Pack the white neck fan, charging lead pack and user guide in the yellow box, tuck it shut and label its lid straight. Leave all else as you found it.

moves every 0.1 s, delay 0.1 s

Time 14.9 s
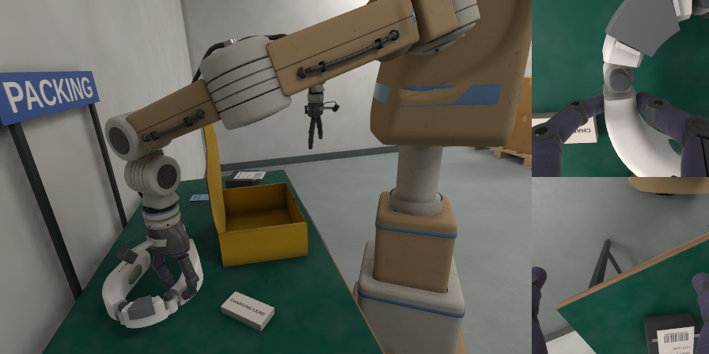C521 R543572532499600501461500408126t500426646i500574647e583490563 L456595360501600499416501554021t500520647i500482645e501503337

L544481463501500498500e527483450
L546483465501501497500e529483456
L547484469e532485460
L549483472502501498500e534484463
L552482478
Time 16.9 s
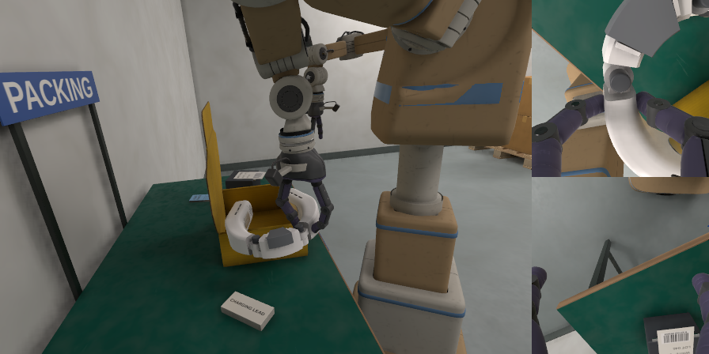C521 R543572532499600501461500408126t500426646i500574647e583490563 L516572374506600500418505557021t500520647i500482645e503471333

L499496546e478506547
R501499500 L498496557501501502500e478506558
L497497559e485502561
L496498558502501503500e492499560
L494498557502501503500
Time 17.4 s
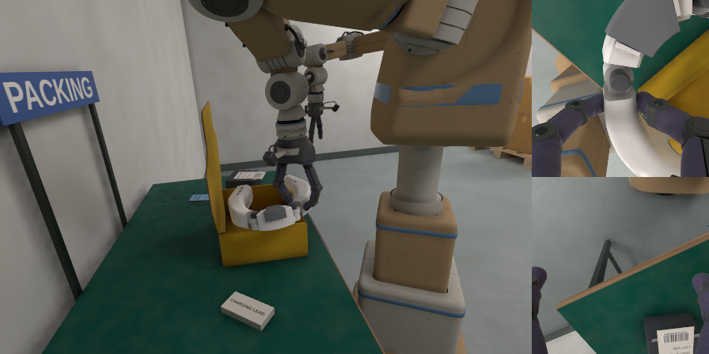C521 R543572532499600501461500408126t500426646i500574647e583490563 L514571400505600499419505558021t500520647i500482645e493472362

L493499556502501503500
L491499554501500503500
L491499546501500503500
L493499535
L496499520
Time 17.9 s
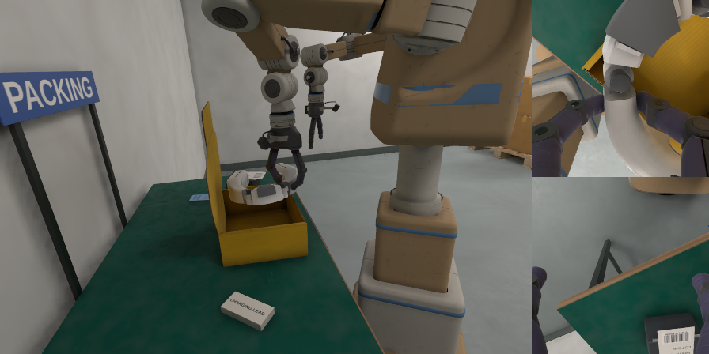C521 R543572532499600501461500408126t500426646i500574647e583490563 L509572427501600499419502559021t500520647i500482645e494473386

hold
L500498499
L500498498502500502500
Li500534483
hold
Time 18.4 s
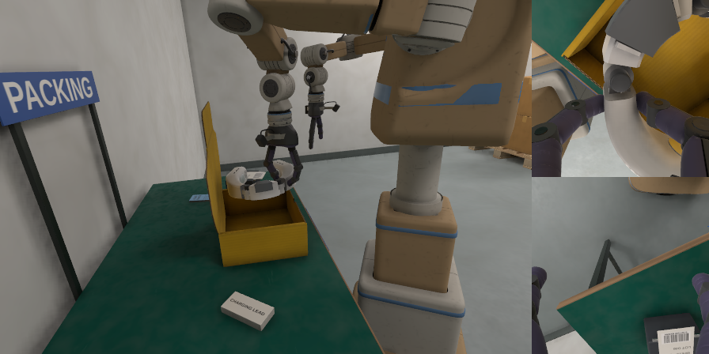C521 R543572532499600501461500408126t500426646i500574647e583490563 L508572431500600500419500559021t500520647i500482645e495473387

hold
hold
L500498498
L498499498
L498499498
hold
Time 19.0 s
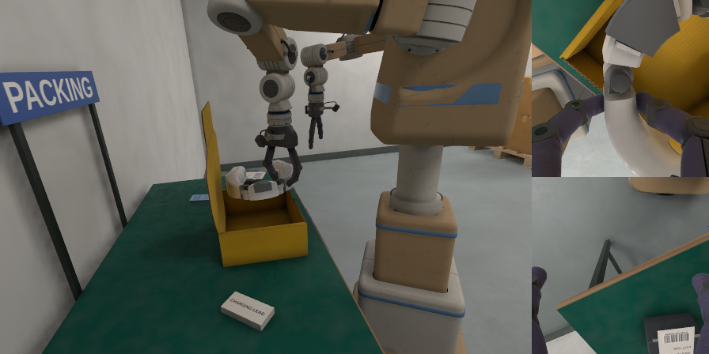C521 R543572532499600501461500408126t500426646i500574647e583490563 L507572431500600500419500559021t500520647i500482645e495474387

hold
L500500498
L496508498
L492519497501498501500
L492527497
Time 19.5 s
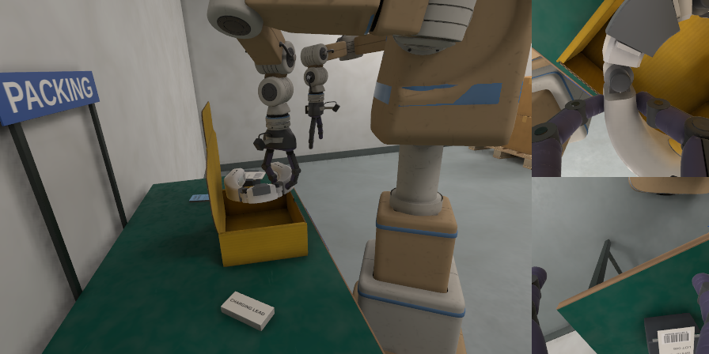C521 R543572532499600501461500408126t500426646i500574647e583490563 L506575430500600500419500559021t500520647i500482645e494475387

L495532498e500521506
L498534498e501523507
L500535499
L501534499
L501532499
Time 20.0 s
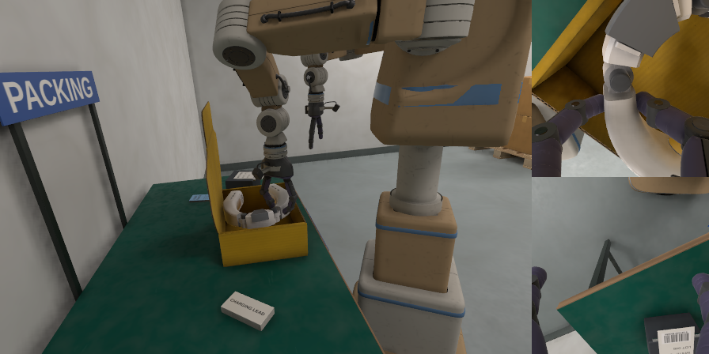C521 R543572532499600501461500408126t500426646i500574647e583490563 L504593430500600500418500558021t500520647i500482645e494487389

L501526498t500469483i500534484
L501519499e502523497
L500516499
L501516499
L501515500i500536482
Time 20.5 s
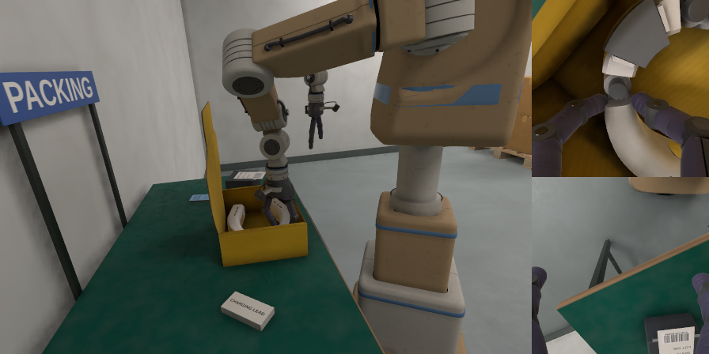C521 R543572532499600501461500408126t500426646i500574647e583490563 L504607430500600500418500558000t500504639i500494642e496501390

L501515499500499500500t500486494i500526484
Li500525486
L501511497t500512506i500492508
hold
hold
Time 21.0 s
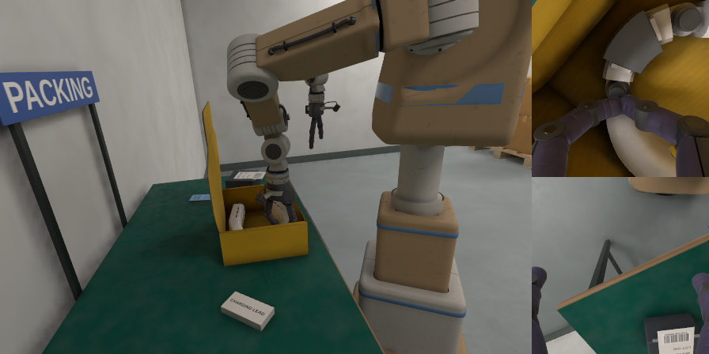C521 R543572532499600501461500408126t500426646i500574647e583490563 L504609430500600500418500557000t500512644i500497638e496502391

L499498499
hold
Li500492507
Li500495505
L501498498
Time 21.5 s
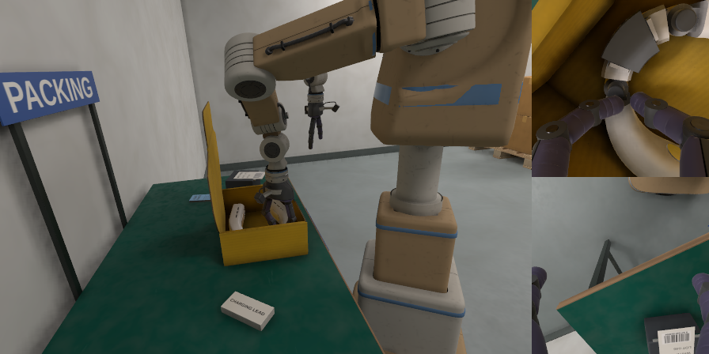C521 R543572532499600501461500408126t500426646i500574647e583490563 L503607431500600500418500557005t500517646i500496642e496501390

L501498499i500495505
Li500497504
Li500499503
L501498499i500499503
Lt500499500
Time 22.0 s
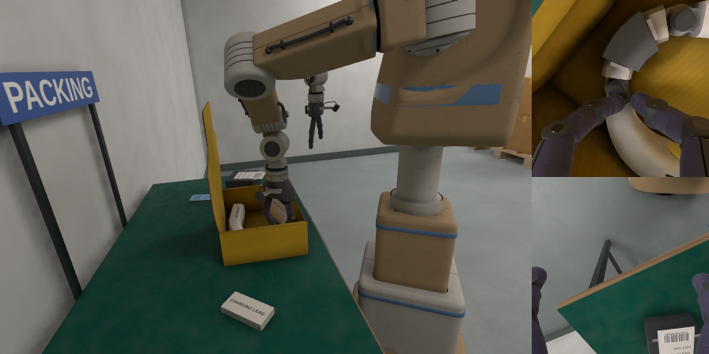C521 R543572532499600501461500408126t500426646i500574647e583490563 L503607431500600500418500557004t500517646i500496645e496501390

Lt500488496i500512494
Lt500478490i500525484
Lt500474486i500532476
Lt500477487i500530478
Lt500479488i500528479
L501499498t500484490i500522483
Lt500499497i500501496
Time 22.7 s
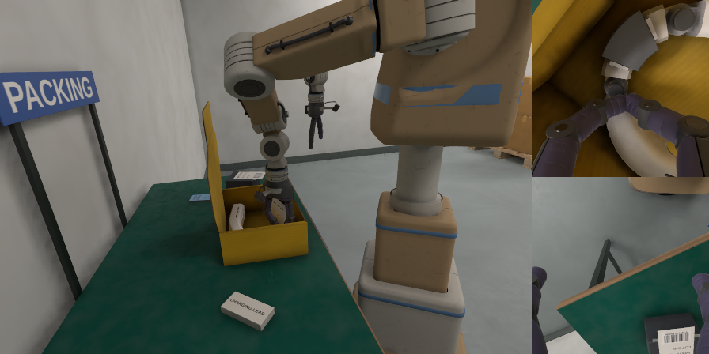C521 R543572532499600501461500408126t500426646i500574647e583490563 L503607431500600500418500557000t500510644i500500643e496501390

Lt500515501i500478503
Lt500520503i500470505
Lt500517503i500474505
Li500483503
Lt500501500i500495500
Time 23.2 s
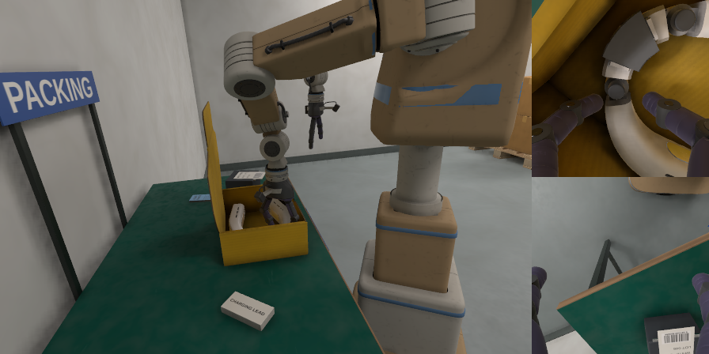C521 R543572532499600501461500408126t500426646i500574647e583490563 L503607431500600500418500557040t500530646i500473647e496501390

Lt500499500
L501501498i500501500
L501505497500501499500t500499500i500501500
L501493497t500499500
L501470498
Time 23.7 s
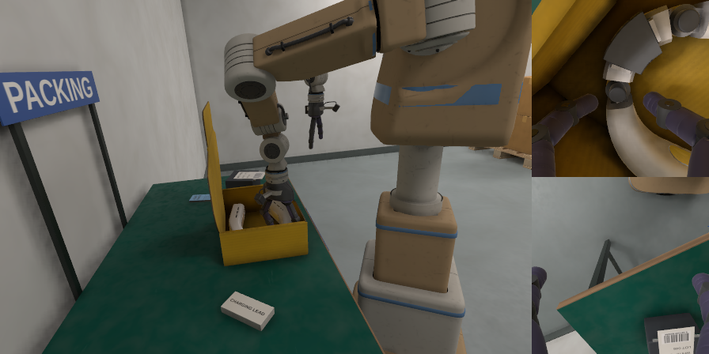C521 R543572532499600501461500408126t500426646i500574647e583490563 L504607430501600500418501558040t500528646i500472647e496501390

L501458499t500499501i500501500
L501461499
L501474499t500499500
L500488499
hold
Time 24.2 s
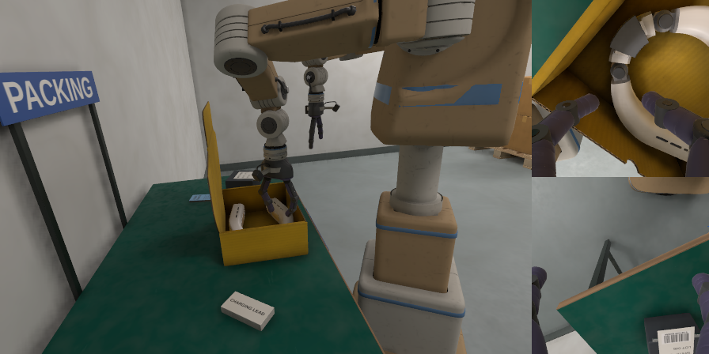C521 R543572532499600501461500408126t500426646i500574647e583490563 L504592430500600500418500558037t500527646i500473647e493490387

hold
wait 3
L502499499
hold
hold
L500497498t500501500i500499500
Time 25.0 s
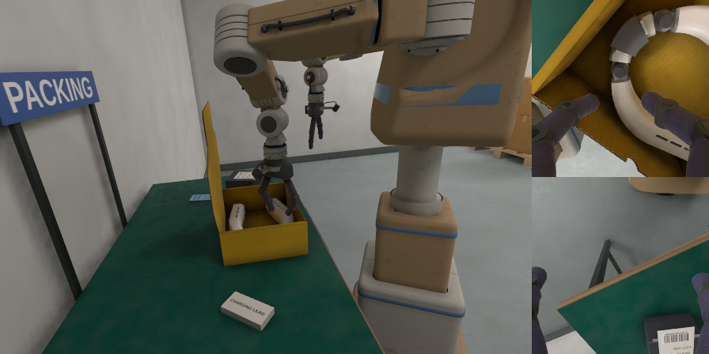C521 R543572532499600501461500408126t500426646i500574647e583490563 L504592430501600500418501558037t500527646i500473647e494490387

L498489491501500499500t500513500i500487500
L495482481502499498500t500525500i500475500
L489483460504499497500t500534500i500466500
L484490442504499497500i500472499e494490432
L482498433504498497500t500515500i500483499e501494426
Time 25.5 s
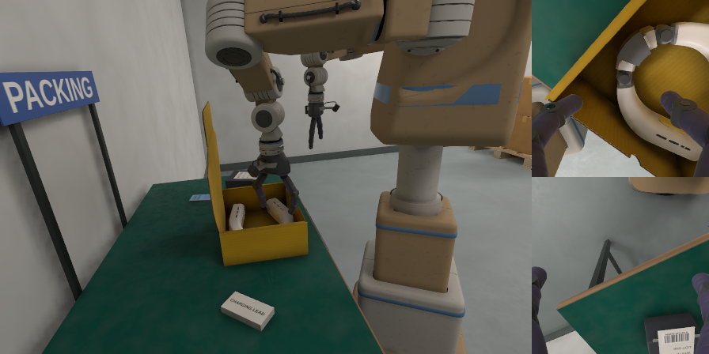C521 R543572532499600501461500408126t500426646i500574647e583490563 L501586419503600504418501557093t500556647i500446648e491485368

L482504432502498497500t500507500
Re498500499 L481510435500498499500t500504500e514510439
L480517436498497501500
L479523441497497503500t500499500e516517461
L479526447496498504500e513518474
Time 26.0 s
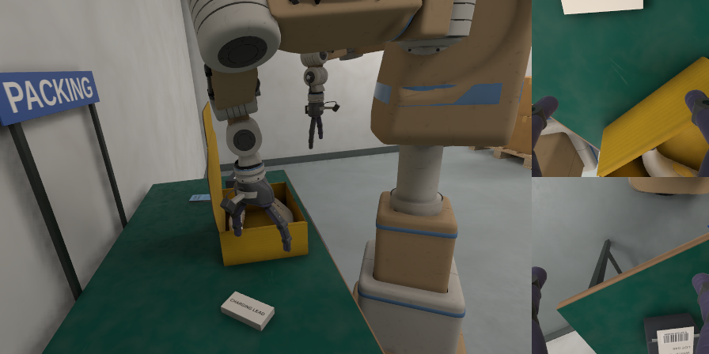C521 R543572532499600501461500408126t500426646i500574647e583490563 L492590387505600506416501554115t500567646i500435647e497488340

L482523458495499504500t500499500
L487517472496499504500
L494509486
L499502495
L501498500
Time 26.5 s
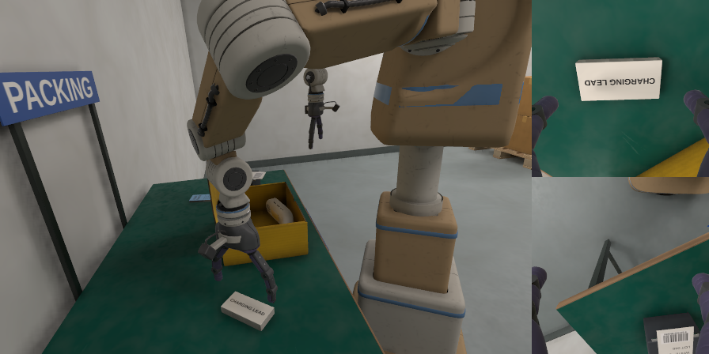C521 R543572532499600501461500408126t500426646i500574647e583490563 L483601368500600500415500552113t500565646i500435647e502494332

hold
hold
hold
L501498501
L501498502
hold
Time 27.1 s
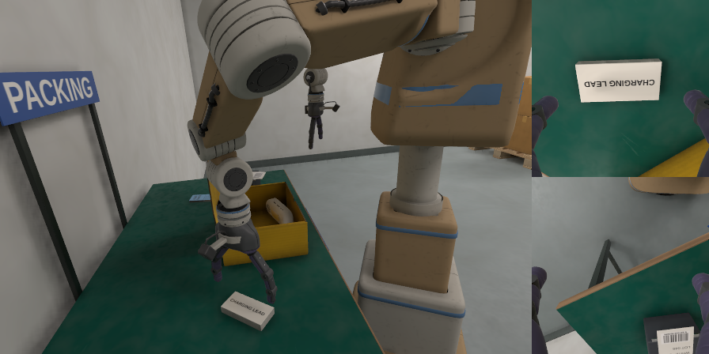C521 R543572532499600501461500408126t500426646i500574647e583490563 L483601368500600500414500552113t500565646i500435647e502494332

hold
hold
L502509500
L502519500
L501524500
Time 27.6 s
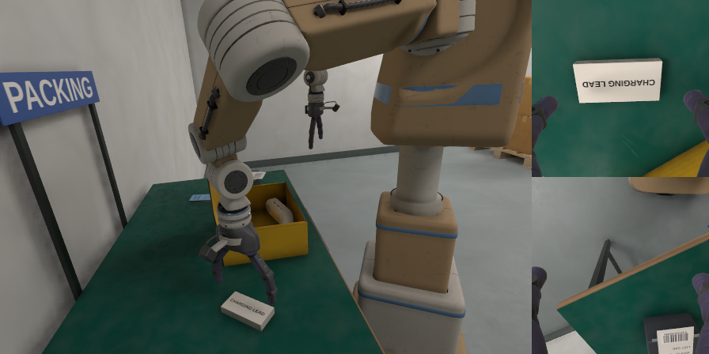C521 R543572532499600501461500408126t500426646i500574647e583490563 L484605368500600500415500552113t500565646i500435647e501497334

L501522500e500519507
L502519500
L501515500
L501508500
hold
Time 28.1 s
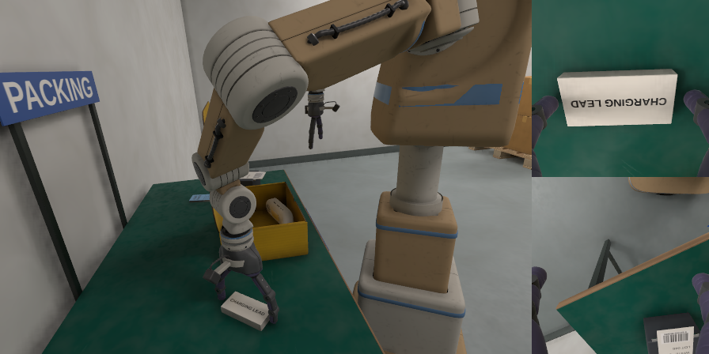C521 R543572532499600501461500408126t500426646i500574647e583490563 L484615368500600500415500552113t500565646i500435647e501503336

hold
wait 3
L500498499
hold
hold
hold
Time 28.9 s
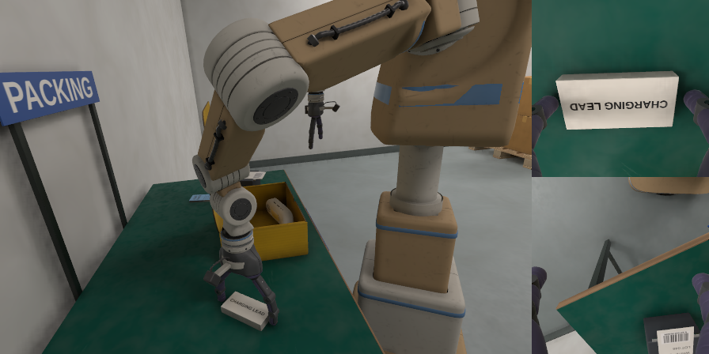C521 R543572532499600501461500408126t500426646i500574647e583490563 L483615368500600500414500552112t500564646i500436647e501503336

Lt500495500i500505500
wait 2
Lt500498500i500505500
Li500505500
Lt500503500
Li500505500
Li500505500
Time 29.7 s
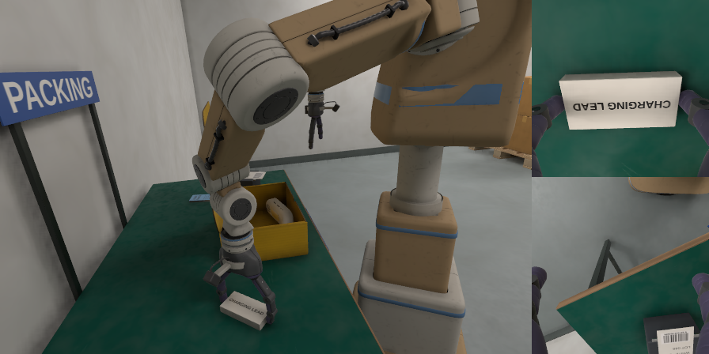C521 R543572532499600501461500408126t500426646i500574647e583490563 L483615368500600500414500552101t500561647i500444647e501503336

Li500505500
Li500505500
Li500505500
Lt500495500i500503500
Lt500489501i500509501
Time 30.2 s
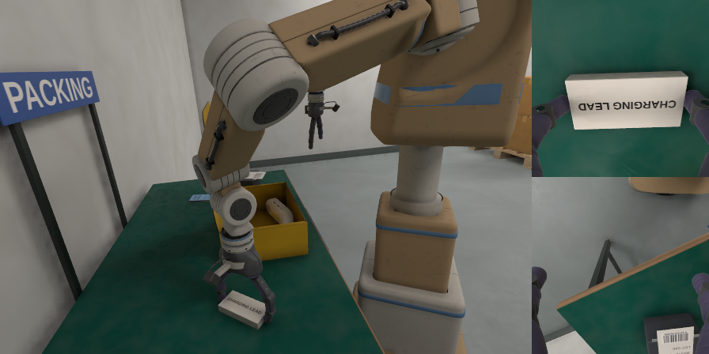C521 R543572532499600501461500408126t500426646i500574647e583490563 L483615368500600500414500552098t500564646i500449646e501503336

Lt500485501i500515500
L502494500t500486501i500519500
L502487500t500486501i500521499
L501476501
L502464503500501500500
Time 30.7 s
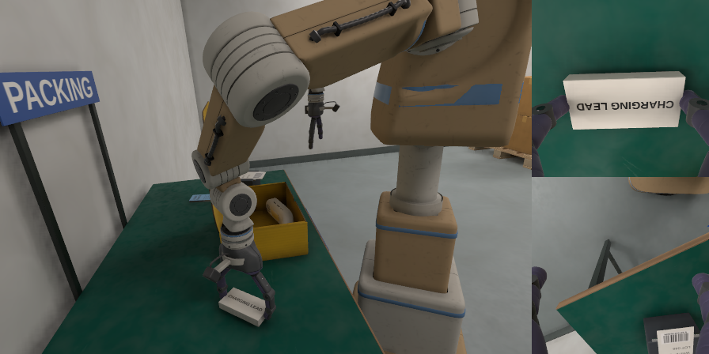C521 R543572532499600501461500408126t500426646i500574647e583490563 L484610368499600500414499552094t500559646i500449647e502500334

L506458510501504499500i500520499
L512457523502506499500
L517461536502508498500
L518469544502510498500
L518475549501511499500
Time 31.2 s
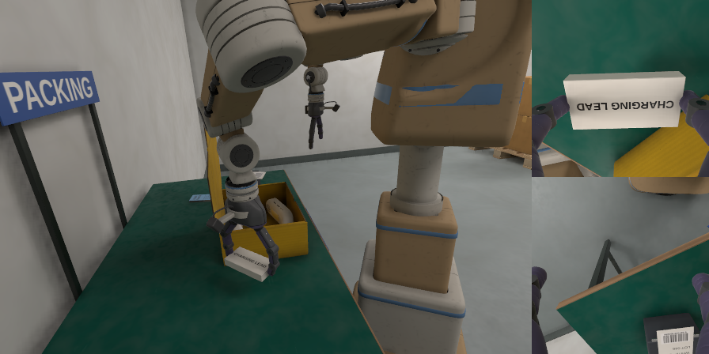C521 R543572532499600501461500408126t500426646i500574647e583490563 L488592379501600503420499560094t500559646i500449647e501493333

L517481552501513500500e482491544
L515485554501514500500
L512488555501516500500
L509491555500517500500
L507494555500517500500
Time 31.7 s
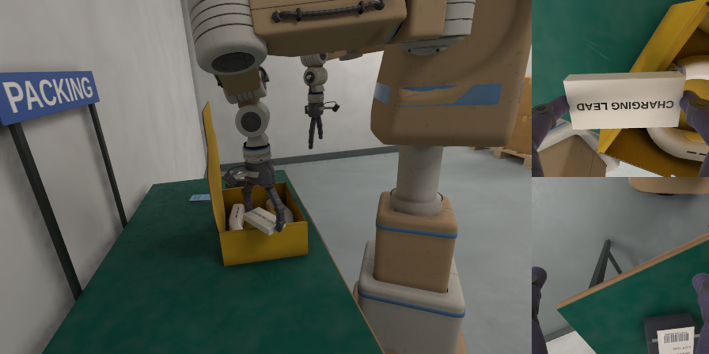C521 R543572532499600501461500408126t500426646i500574647e583490563 L495584410502600504440498580094t500559646i500449647e492489360

L504496557500518501500
L500499556500519501500
L497502554499518502500
L494505554499517502500
L492506546499513502500
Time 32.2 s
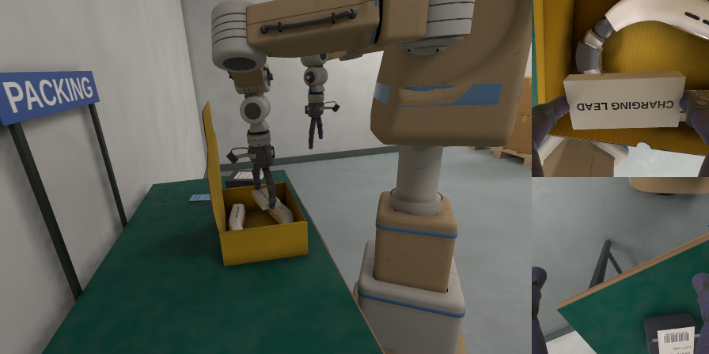C521 R543572532499600501461500408126t500426646i500574647e583490563 L494584440501600501469499595094t500559646i500449647e495489391

L491506535499510502500
L493504520500505502500
L496502508501502501500
hold
hold
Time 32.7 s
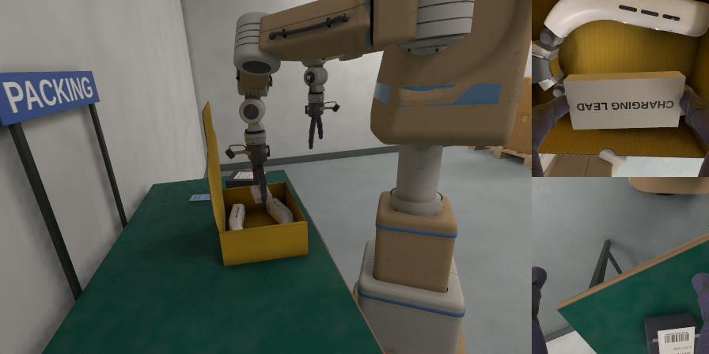C521 R543572532499600501461500408126t500426646i500574647e583490563 L490587451500600500478500598094t500559646i500449647e500491404

L501498498
L500506497
L498519495
L497532493
L496539494
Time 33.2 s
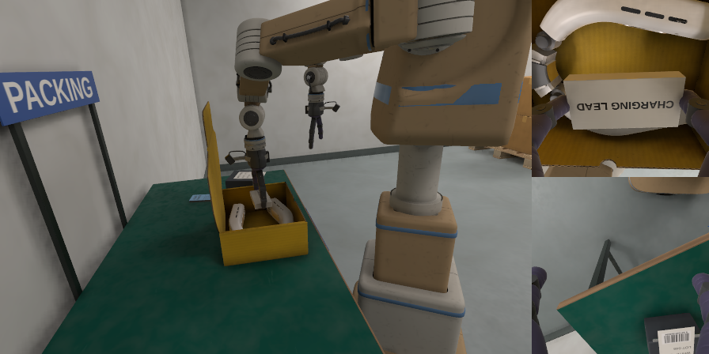C521 R543572532499600501461500408126t500426646i500574647e583490563 L490592450500600500478500598094t500559646i500449647e500494404

L497540495
L499535497
L501528498
L501521498
L501514499
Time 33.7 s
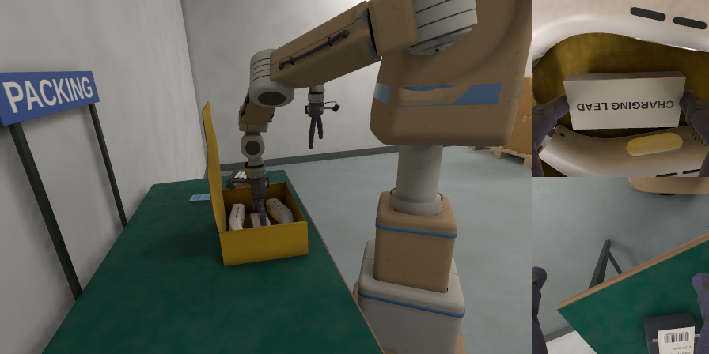C521 R543572532499600501461500408126t500426646i500574647e583490563 L488612449500600500478500598094t500559646i500449647e507509408

L501506499
hold
L501498498500500501500
L501498498
hold
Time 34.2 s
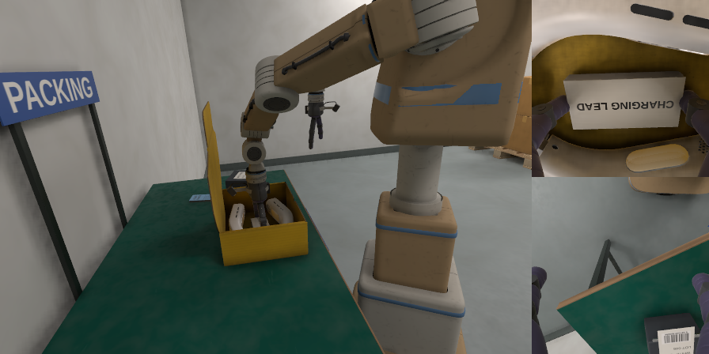C521 R543572532499600501461500408126t500426646i500574647e583490563 L488614449500600500478500598094t500559646i500449647e508511409

hold
hold
L501499496
hold
L501498497
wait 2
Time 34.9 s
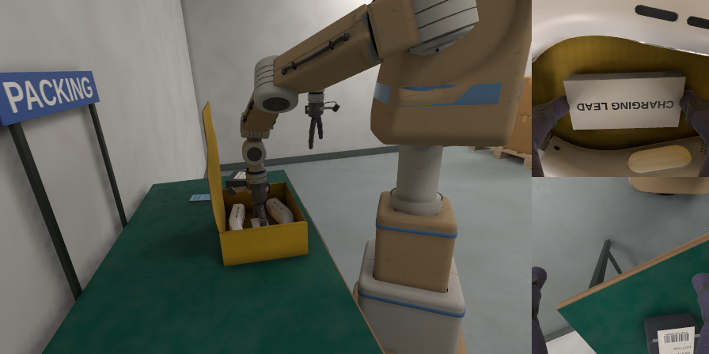C521 R543572532499600501461500408126t500426646i500574647e583490563 L488614448499600500478500598094t500559646i500449647e507510408

Lt500490501i500515500
Lt500497500i500505500
Lt500501500i500499500
Lt500503500i500497500
Lt500505500i500495500
Lt500505500i500490500
Lt500501500i500492500
Lt500497500i500495500
